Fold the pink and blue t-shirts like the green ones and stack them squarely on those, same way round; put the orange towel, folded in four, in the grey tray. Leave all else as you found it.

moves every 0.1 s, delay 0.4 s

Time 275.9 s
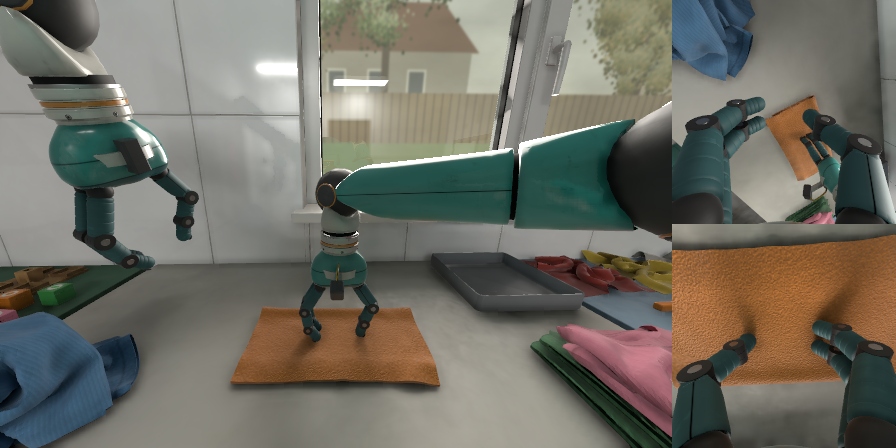C515 R504571334500600500400500500059t500461646i512537647m488537647e558502285 L444526320500595531542472586039t500529646i512472647m488472647e393434261 E500515

Rt500505500i500496500m500496500 L500500501
Rt500510498i500493499m500493499
Rt500513498i500490499m500490499
Rt500514498i500489499m500489499
Ri500490499m500490499
hold
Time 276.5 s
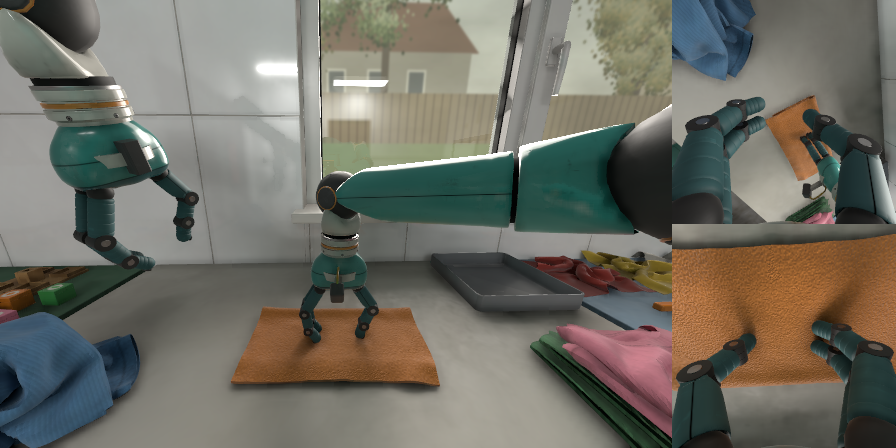C515 R504572334500600500400500500054t500464645i512535646m488535646e558502285 L444526320500595531542472586039t500529646i512472647m488472647e393435261 E500515

Rt500502500i500496500m500496500
Rt500500501i500498501m500498501
Rt500499501i500500501m500500501
Rt500497502i500502502m500503502
Rt500496502i500503501
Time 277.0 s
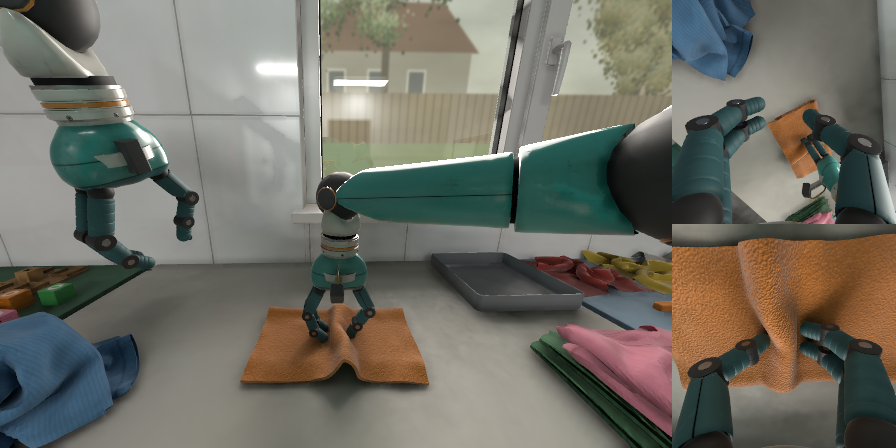C515 R504572334500600500400500500029t500477644i512523645m488523645e558502285 L444526320500595531542472586039t500529646i512472647m488472647e393434261 E500515

Rt500499502i500500501m500500501
Rt500504500i500497500m500497500
Rt500510497i500492498m500493498
Rt500512496i500491498m500491498
Rt500510497i500491498m500491498
Rt500507498i500493499m500493499
Rt500507498i500493499m500493499
Rt500507498i500494499m500493499
Rt500509497i500492498m500492498
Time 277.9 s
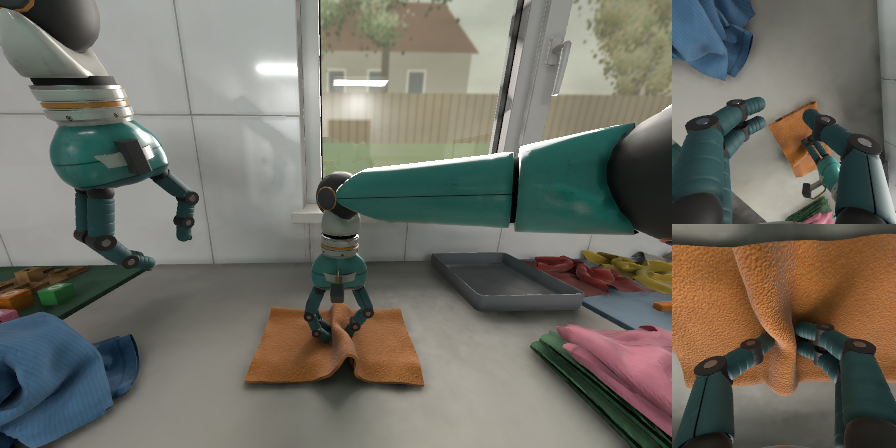C515 R504572334500600500400500500016t500485642i512517645m488518645e558502285 L444526320500595531542472586039t500529646i512472647m488472647e393434261 E500515

Rt500512496i500490497m500490497
Rt500514494i500488496m500488496
Rt500518491i500485494m500485494
Rt500519491i500484494m500484494
hold
Rt500519490
Ri500484493m500484493
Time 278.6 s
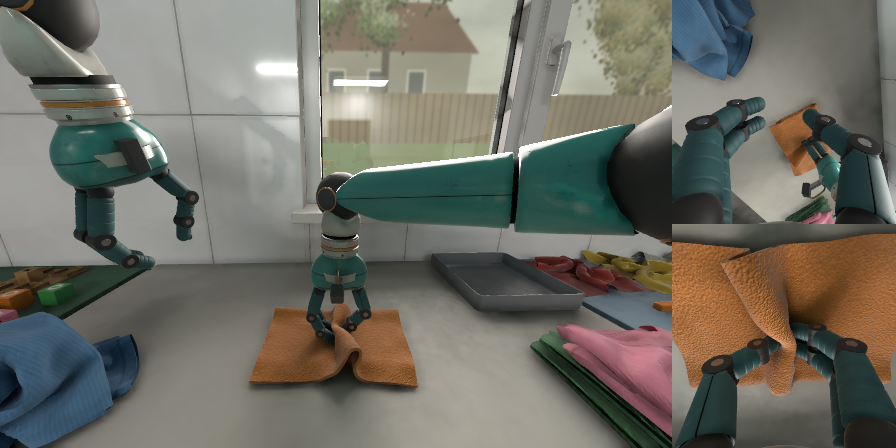C515 R504572334500600500400500500005t500490643i512511644m488511644e558502285 L444526320500595531542472586039t500529646i512472647m488472647e393434261 E500515

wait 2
R501501500
R501497500
R500492500
R500486500t500519490i500484493
R500481500e505488504
R500479500e505487504
R500478500e504488503
R500479499
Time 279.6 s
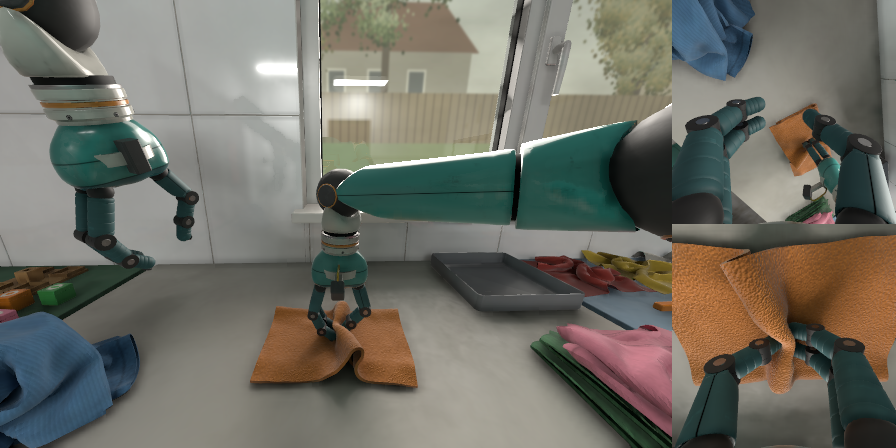C515 R504569334500600500400500500003t500491643i512511645m488511644e559501285 L444526320500595531542472586039t500529646i512472647m488472647e393434261 E500515

R500479500
R501479500
R500478500
R500479500
R500479500
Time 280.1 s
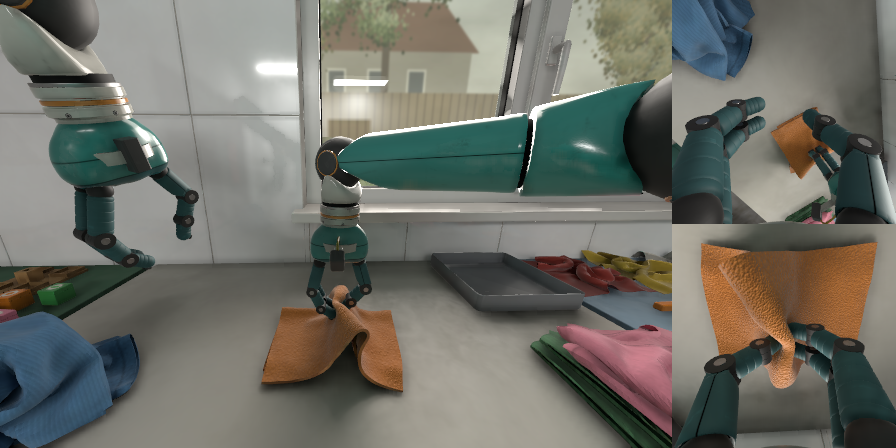C515 R504557334500600500400500500003t500491643i512511645m488511644e561495287 L444526320500595531542472586039t500529646i512472647m488472647e393434261 E500515

R501479500
R502478501
R503479502
R506481503501500500500
R509482505502500500500
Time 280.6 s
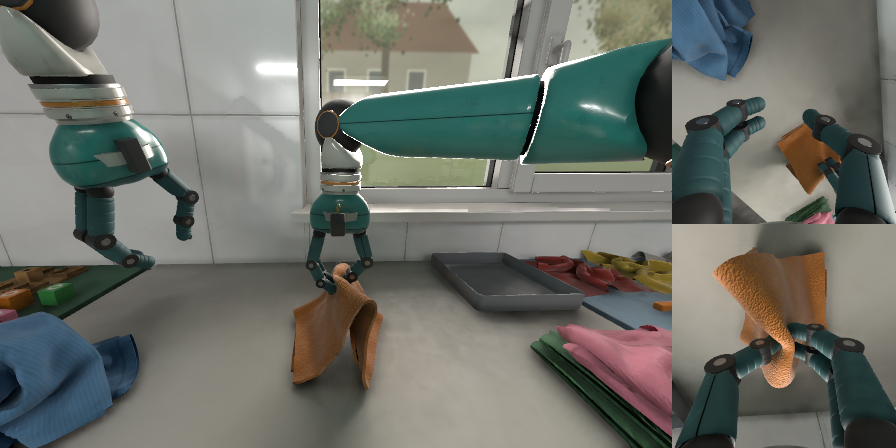C515 R504545334500600500400500500003t500491643i512511645m488511644e562489288 L444526320500595531542472586039t500529646i512472647m488472647e393434261 E500515

R511483507502500500500m500484493
R513485507502500500500
R514486508503500500500
R515487508503500500500t500519490i500483493
R515486509503500500500
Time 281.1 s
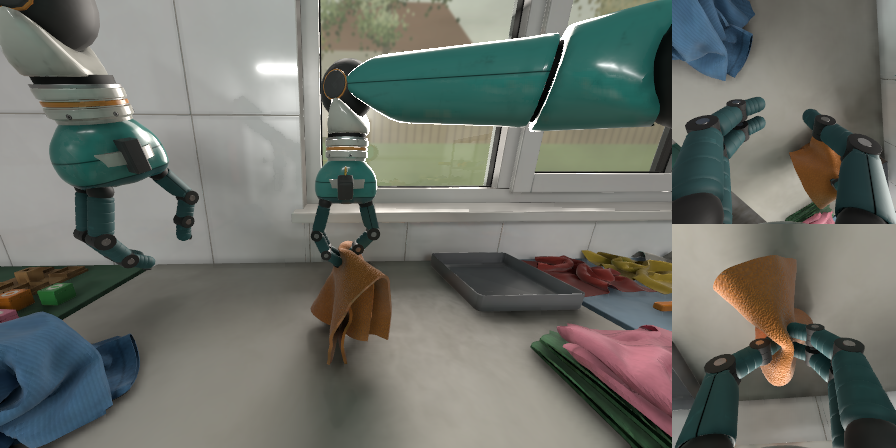C515 R508534336500600502400500500003t500491643i512511645m488510645e566484289 L444526320500595531542472586039t500529646i512472647m488472647e393434261 E500515

R514487508503500500500
R513488507503500499500t500520489
R511491506502500499500m500484493e508491499
R508493505501500500500
R505496503501500500500
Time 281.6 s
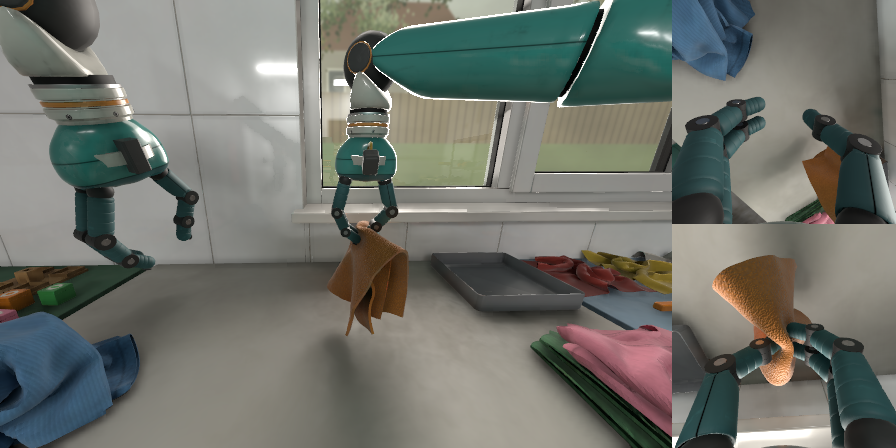C515 R516527341500600508400500500003t500491643i512510645m488510645e572480289 L444526320500595531542472586039t500529646i512472647m488472647e393434261 E500515

R503498502
hold
hold
hold
hold
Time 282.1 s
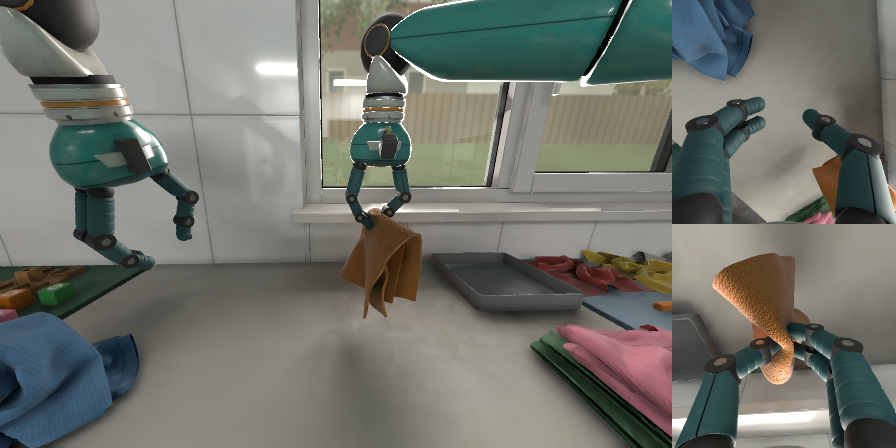C515 R519523343500599510400500500002t500491643i512510645m488510645e574477288 L444526320500595531542472586039t500529646i512472647m488472647e393434261 E500515

hold
hold
hold
hold
hold
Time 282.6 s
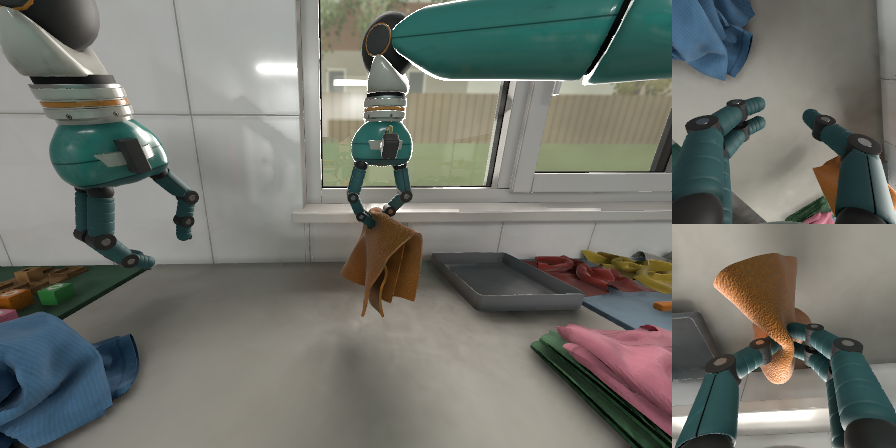C515 R520523343500599510400500500002t500491643i512510645m488510645e574477288 L444526320500595531542472586039t500529646i512472647m488472647e393434261 E500515

hold
hold
hold
hold
B500498500
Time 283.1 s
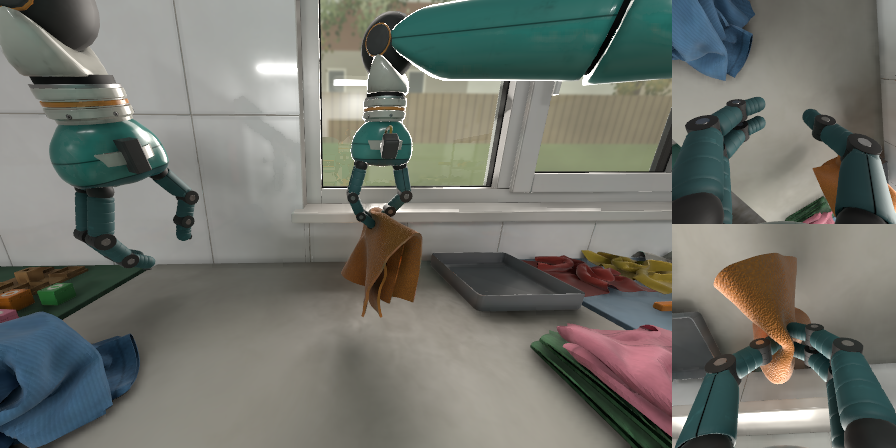C515 R520523343500599510400500500002t500491643i512510645m488510645e574477288 L444526320500595531542472586039t500529646i512472647m488472647e393434261 E500515

B501492500
B502485500
B502479500
B503474500
B503470501
B504466501
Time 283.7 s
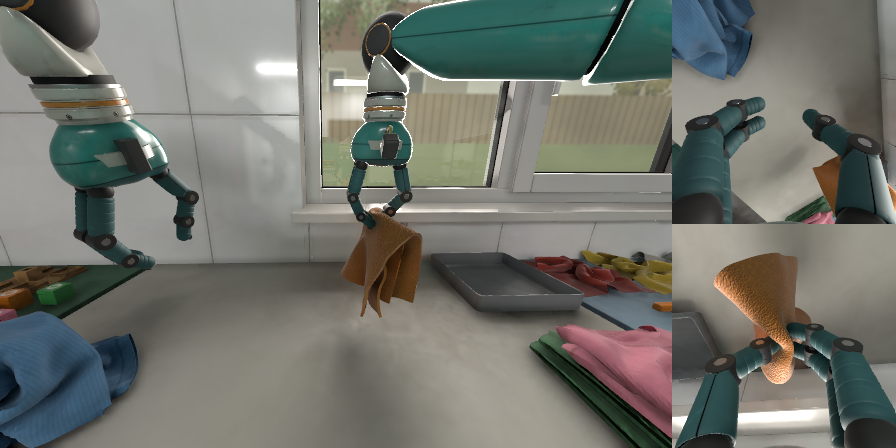C515 R520523343501599510400501500002t500491643i512510645m488510645e575477288 L445526320500595531542472586039t500529646i512472647m488472647e394434261 E500515

B504466501
R501500500 B504466500
B503468500
B503470500
B503475501
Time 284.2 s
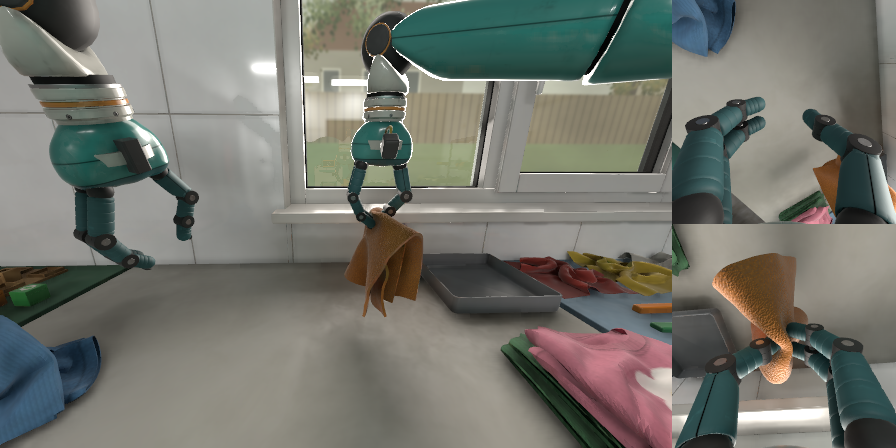C515 R520523343500599510400500500002t500491643i512510645m488510645e574477288 L444526320500595531542472586039t500529646i512472647m488472647e393434261 E500515

B502480501
B501486500
B501492500
hold
hold
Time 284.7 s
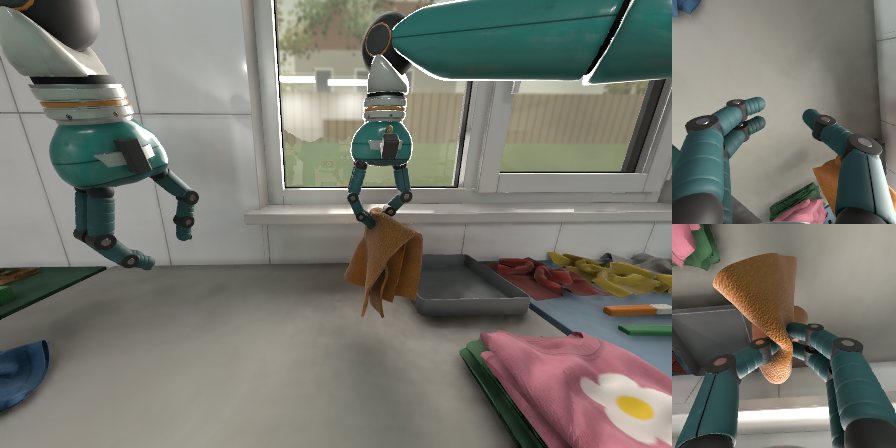C515 R519523343500599510400500500002t500491643i512510645m488510645e574477288 L444526320500595531542472586039t500529646i512472647m488472647e393434261 E500515

hold
hold
hold
hold
hold
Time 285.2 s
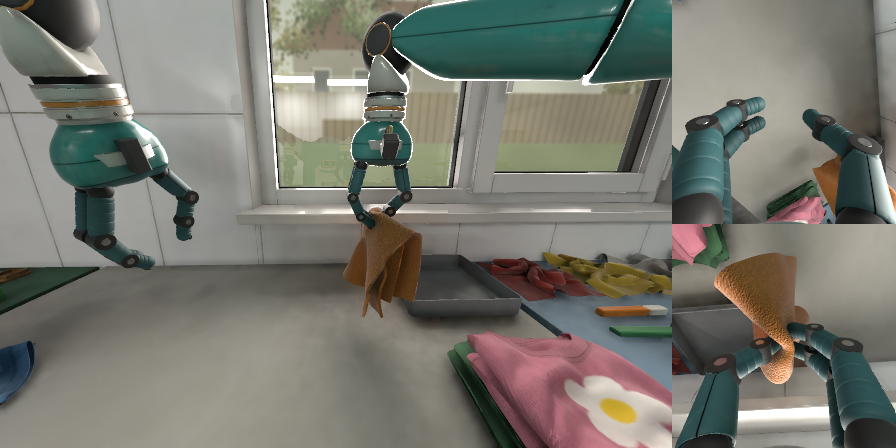C515 R520523343500599510400500500002t500491643i512510645m488510645e575477288 L444526320500595531542472586039t500529646i512472647m488472647e393434261 E500515

R500498500 L500502500e497505501
L500506500499500500500e492516504
R500498500e504505506 L500510500e489522506
Re505507508 L499513500e488526506
Re505508509 L500513500500500500500e487528506
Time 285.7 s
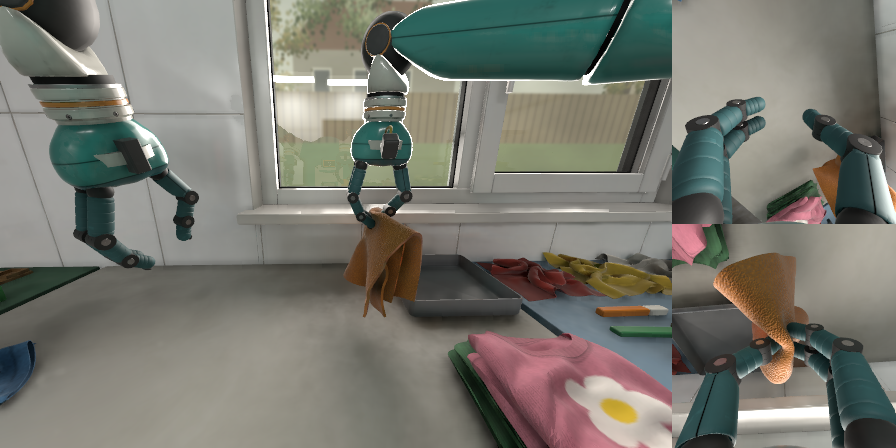C515 R520523343500599510400500500002t500491643i512510645m488510645e574477288 L445526320500595531542472586039t500529646i512472647m488472647e393435261 E500515

Re505510510 L500513500e487531506
Re504513511 L500516500500500500500e488533506
Re504514511 L500517500e488535506
R500497500e503514511 L500517501e489536505
Re501515510 L500519500e490537505
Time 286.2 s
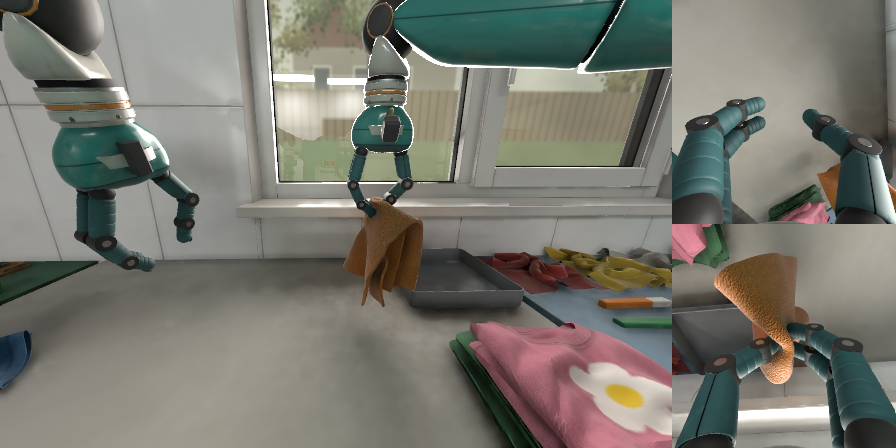C515 R520516343500599510400500500002t500491643i512510645m488510645e577475293 L445526321500596529542474587039t500529646i512472647m488472647e387443265 E500515

Re500514509 L500519500e492536505
R500498500e499513508 L500519500e493535504
Re498514507 L500520500e494536504
Re498512506 L501518501501500500500e495533504
R500500500e497512506 L500518500e495532503
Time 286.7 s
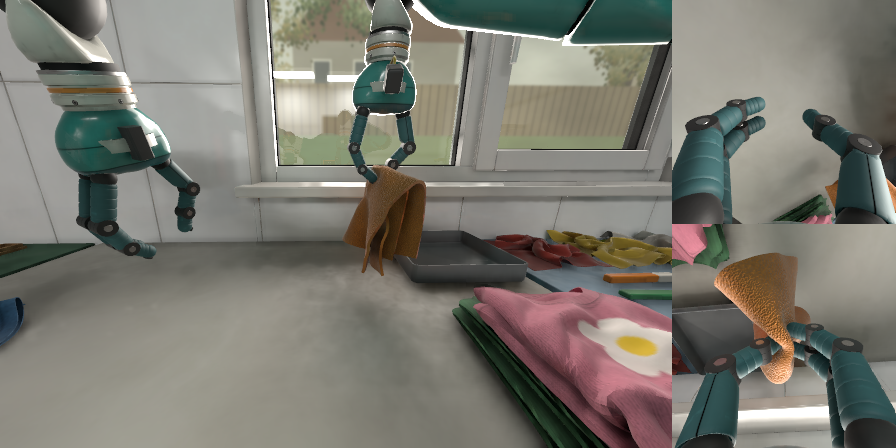C515 R519502345500599510400500500002t500491643i512510645m488510645e578469300 L444522322500596529542474587039t500529646i512472647m488472647e381448270 E500515

Re497512505 L500517499e496531502
Re497510504 L500516500e496528502
R500500500e497509503 L500514501e497526503
R500501500e497506502 L500512500e498523502
Re499504502 L500511500e498520502
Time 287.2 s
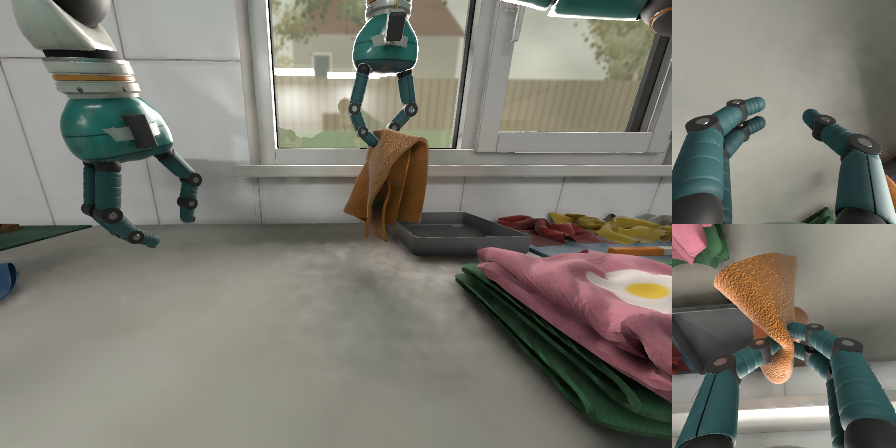C515 R519489347500599510400500500002t500491643i512510645m488510645e577463305 L444519324500595530542473587039t500529646i512472647m488472647e378453273 E500515

L500508500501500500500e498517501
L500505500e499513501
Le499510501
hold
hold
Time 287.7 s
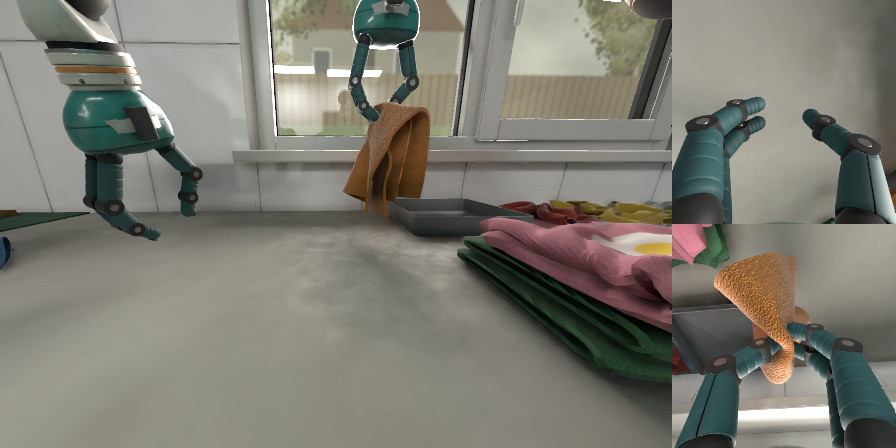C515 R520480348500599510400500500002t500491643i512510645m488510645e576457308 L444517325500595530542472586039t500529646i512472647m488472647e377457275 E500515

hold
hold
L500500500
hold
hold
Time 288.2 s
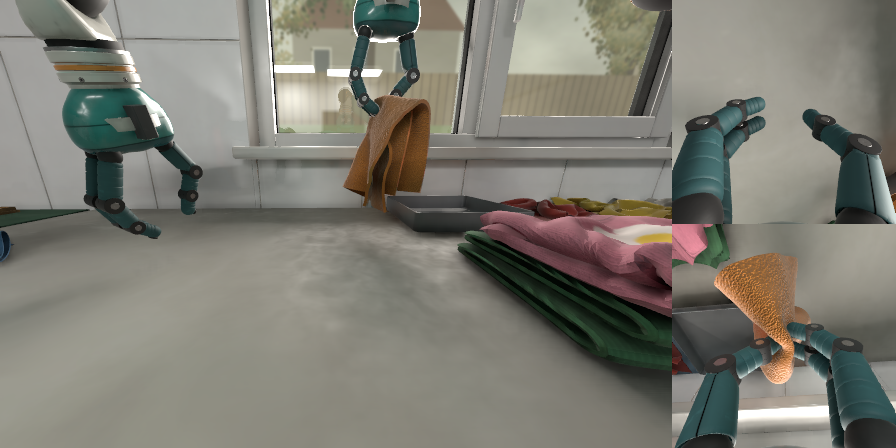C515 R520480348500599510400500500002t500491643i512510645m488510645e576457308 L444518325500595531542472586039t500529646i512472647m488472647e376459275 E500515

hold
hold
hold
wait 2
R500501503
R499502506501500500500e501495499
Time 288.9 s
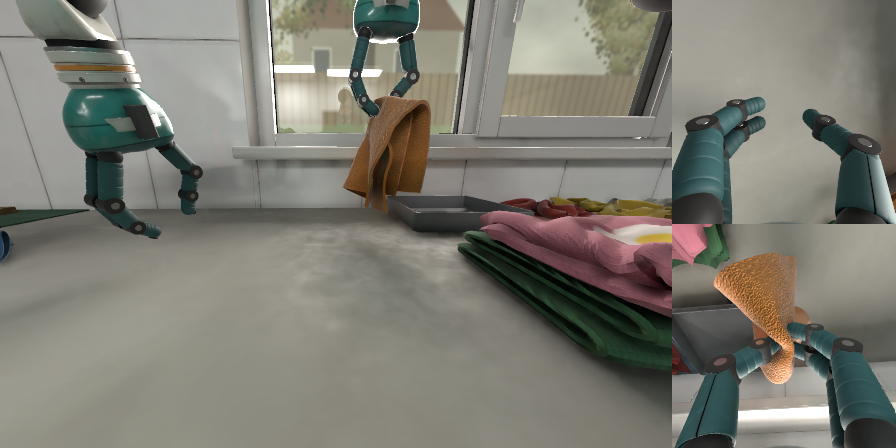C515 R519480348500599510400500500002t500491643i512510645m488510645e576457308 L444518325500595531542472586039t500529646i512472647m488472647e376459275 E500515

R499503511502500500500e502491498
R498504515502500501500e500490499
R498505519503500502500e499490498 Le500499500
R498506522503500502500e497491499
R498506523503499502500e496491499
R497506523504499502500
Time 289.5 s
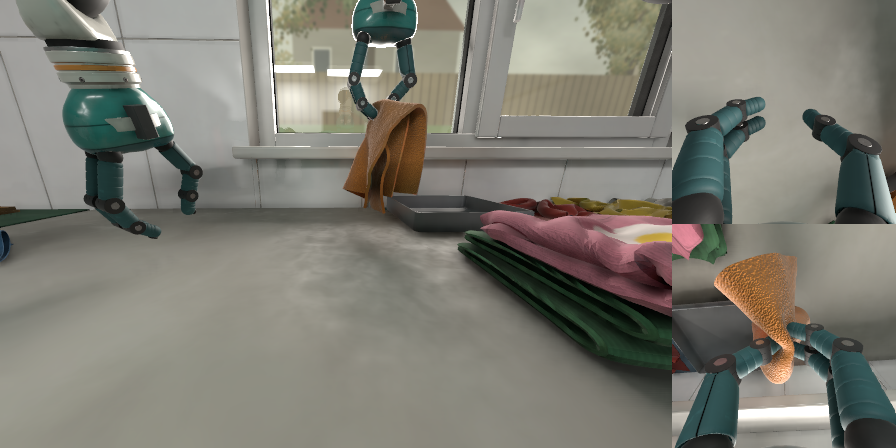C515 R519482352500599512400500500002t500491643i512510645m488510645e576454307 L444518325500595531542472586039t500529646i512472647m488472647e376459275 E500515

R497505523504500501500
R498507523503500501500i500483492
R499506523504500502500
R502507523504500502500
R507508521503500503500
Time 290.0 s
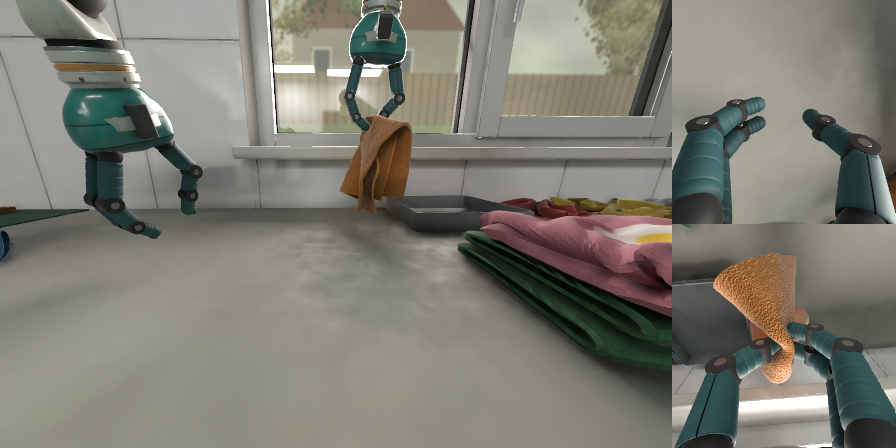C515 R518485365497598518400497500002t500491643i512510645m488510645e572451307 L444518325500595531542472586039t500529646i512472647m488472647e376459275 E500515

R512508518503499504500
R518507513502499505500
R522506508500499506500
R524506504500499506500
R524506502500499506500
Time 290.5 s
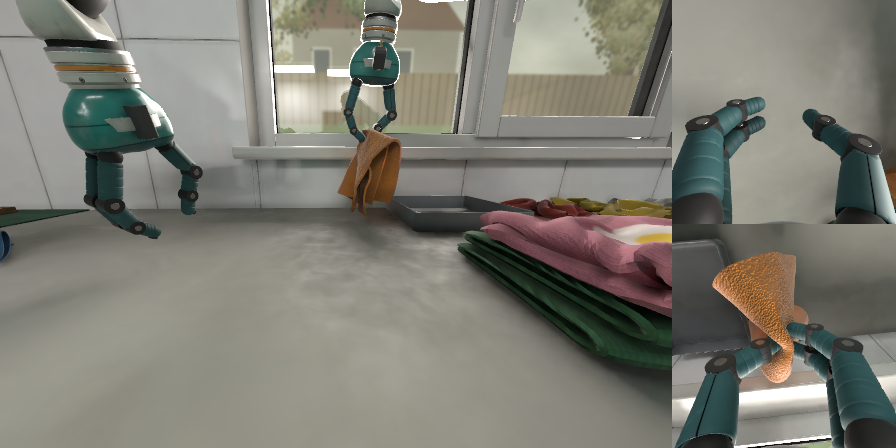C515 R520488376492597523400492499002t500491643i512510645m488510645e571454308 L444518325500595531542472586039t500529646i512472647m488472647e377459275 E500515

R524506501500498505500
R524506501499498505500
R524507501499499505500m500483492
R524507502500499506500
R524507501500499506500
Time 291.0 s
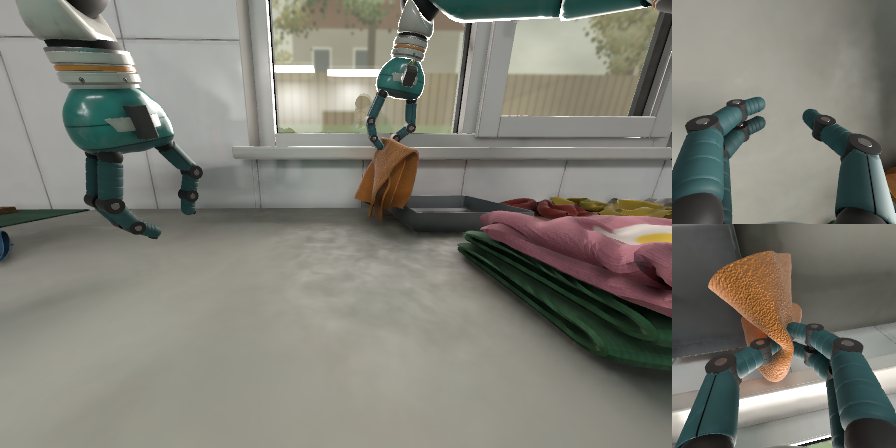C515 R533492379481595523402482496002t500491643i512511645m488510645e583459306 L444518325500595531542472586039t500529646i512472647m488472647e376459275 E500515

R524507501499499506500
R524508501499498506500
R524509501499498506500i500482492
R524509500499499506500
R523508501500499506500
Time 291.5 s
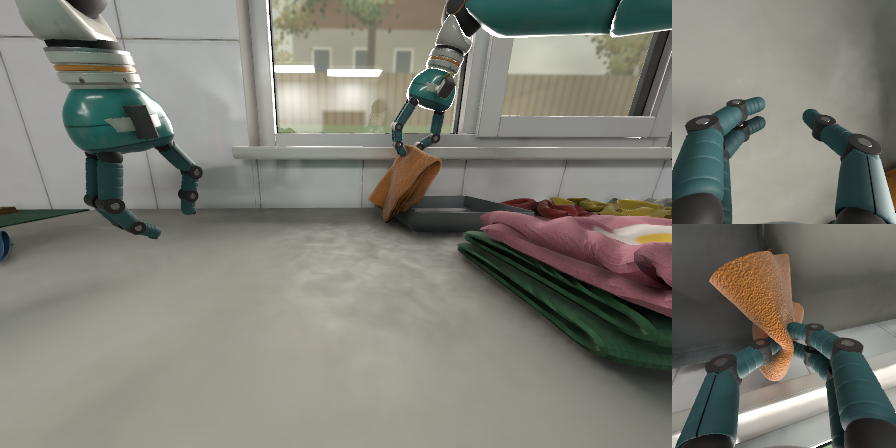C515 R544495379472593522404472495002t500492643i512511645m488510645e593464303 L444518325500595531542472586039t500529646i512472647m488472647e376458275 E500515

R523509501500499506500
R523511501499499506500
R522512500500499506500
R521513500500499506500
R521515500500499506500
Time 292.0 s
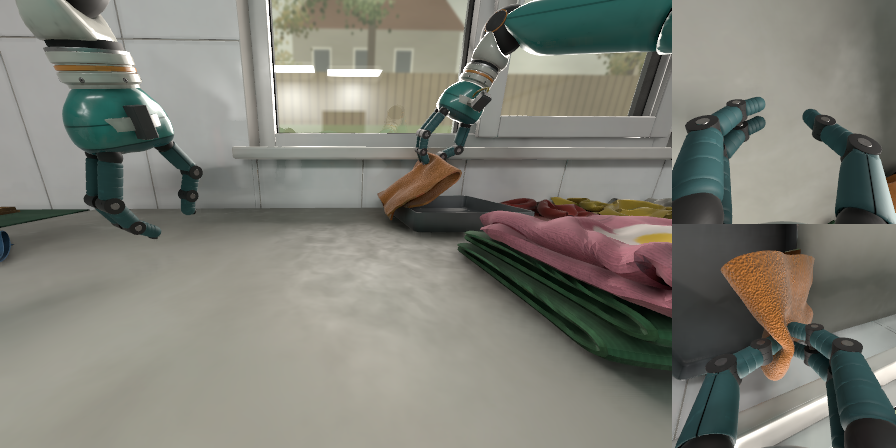C515 R558500379460589520408461492002t500492643i512511646m488510645e601469299 L444518325500595531542472586039t500529646i512472647m488472647e376459275 E500515

R520516500500499506500
R519516500500499506500t500519490
R518516500500498505500
R518517500500498505500
R517518501500499505500i500481491
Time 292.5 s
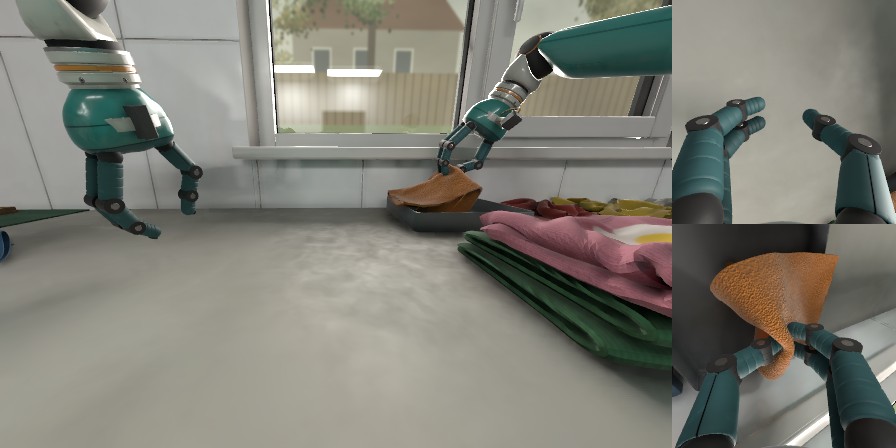C515 R568507379450585519413451491001t500492642i512511646m488510646e605474296 L444518325500595531542472586039t500529646i512472647m488472647e376459275 E500515

R515517501500500505500
R513514500500500504500
R510510500500499502500
R505506500500499501500
R502502500
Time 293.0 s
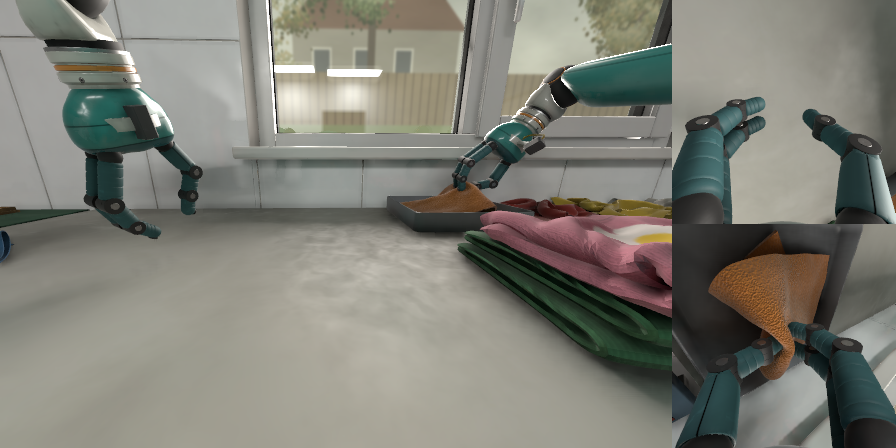C515 R578517379441579517419442488001t500493642i512511646m488511646e605479295 L444518325500595531542472586039t500529646i512472647m488472647e376459275 E500515

R501501500
hold
hold
hold
R499499500t500516492i500483492m500484493
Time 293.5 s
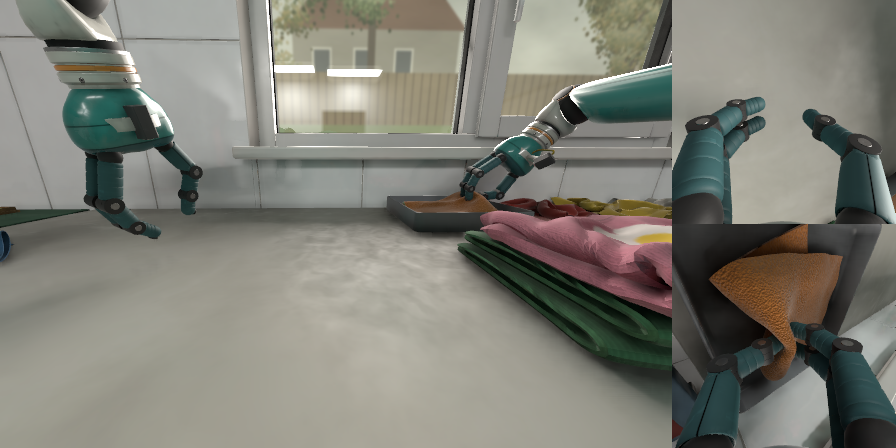C515 R581520379439577517421440488001t500493642i512511646m488511646e604480296 L444518325500595531542472586039t500529646i512472647m488472647e376459275 E500515

R498498499t500506497i500491496m500493497
R497498499t500492502i500503500m500504500
R497498499t500490503i500505500m500505500
R498497500t500484503i500511500m500511501
R500496500t500491502i500506501m500506501
R502495500t500491500i500508500m500509500
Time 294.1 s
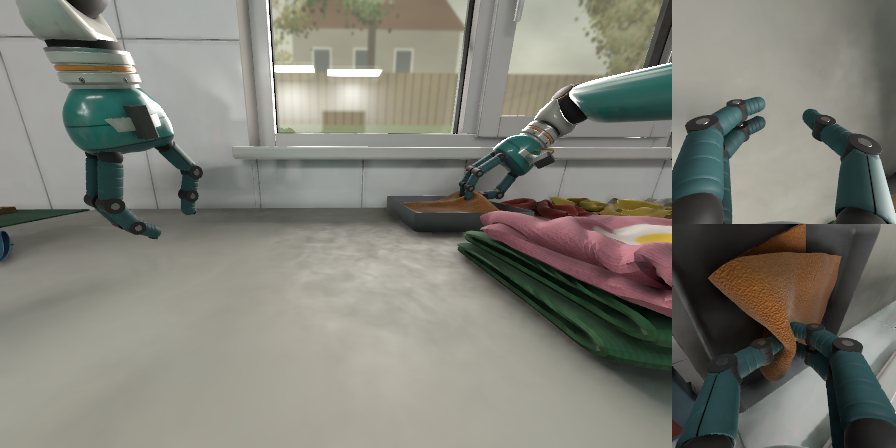C515 R580519379439578517421440488007t500488644i512513646m488513646e605480296 L444518325500595531542472586039t500529646i512472647m488472647e376459275 E500515

R504493499t500497500i500503500m500504500
R507491499t500495500i500506500m500507500
R510490500t500497500m500504500
R512490500t500497500i500505500m500504500
R514492500i500503500
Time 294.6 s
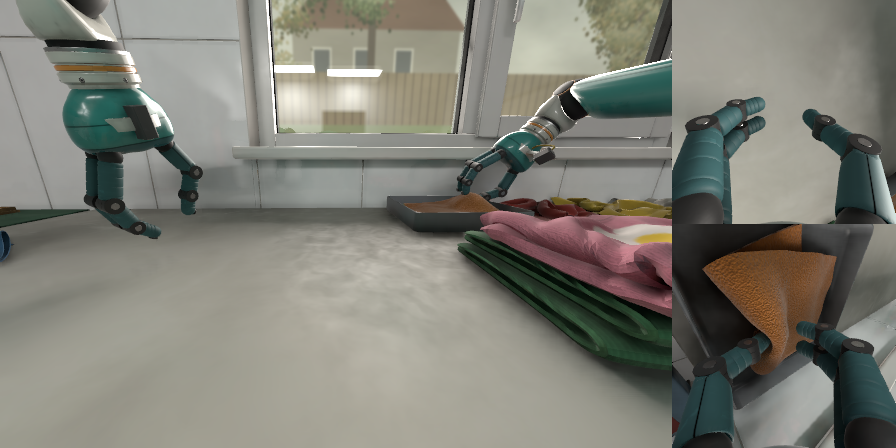C515 R581516379439578517421440488031t500475646i512523647m488523647e605479296 L444518325500595531542472586039t500529646i512472647m488472647e376459275 E500515

R516491500
R515490500
R509490500
R503490499500500498500
R501485496501501497500
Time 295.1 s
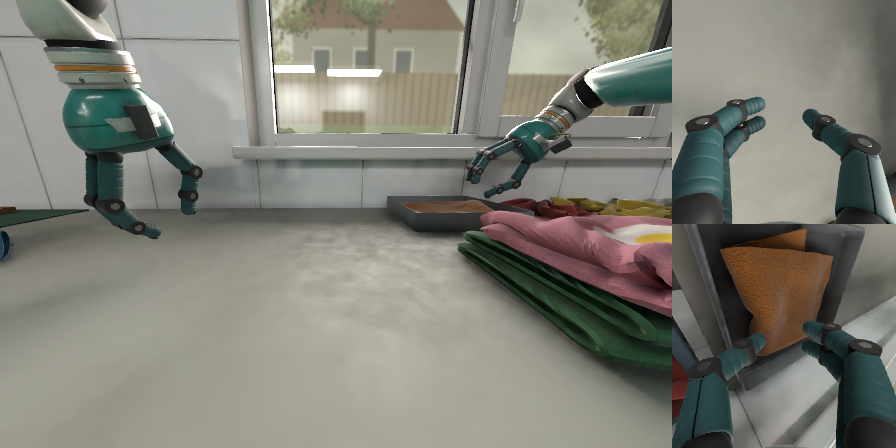C515 R589511379439577517421440488039t500471646i512528647m488528647e603474297 L444518325500595531542472586039t500529646i512472647m488472647e376459275 E500515

R502478494502502496500e523494485
R501473491502501495500
R498470490502501493500
R491472489502503490500
R483474487502504487500
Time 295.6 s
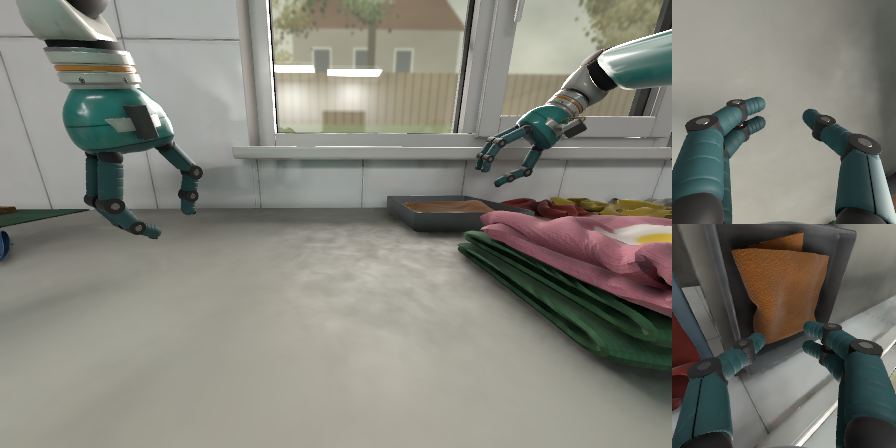C515 R591502377443580519418445488040t500471646i512528647m488528647e607470295 L444518325500595531542472586039t500529646i512472647m488472647e376459275 E500515

R478477486502504486500
R477479485502504485500
R476480485502504485500
R476480486502504485500
R478483488502503487500
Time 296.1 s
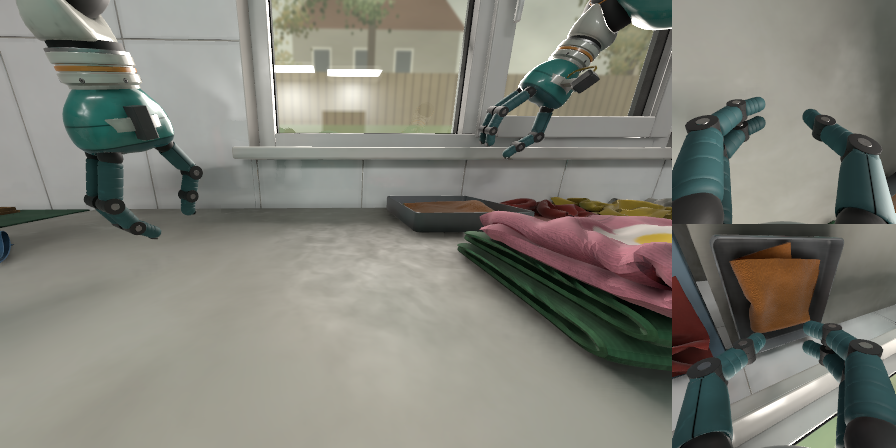C515 R585489371461589525408462491040t500471646i512528647m488528647e616464287 L444518325500595531542472586039t500529646i512472647m488472647e376459275 E500515

R481485489502503489500
R486489492501502492500
R492493495500501495500
hold
R499500500
